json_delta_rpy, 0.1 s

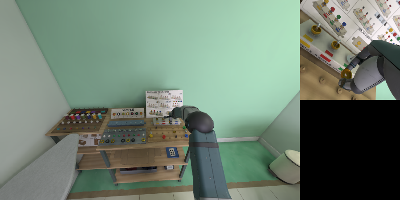R 748 45 87, 0 0 -100, 100 4 0, 11, tips 15 28 124, 15 64 125, 7 44 65. Camera 29 180 764, 85 7 -52, 8 -100 0

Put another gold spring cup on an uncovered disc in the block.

{"arm": {"position": {"x": 17.8, "y": -0.4, "z": 3.9}, "rotation": {"roll": 0.1, "pitch": -0.1, "yaw": -0.4}, "grip": 0.00}}
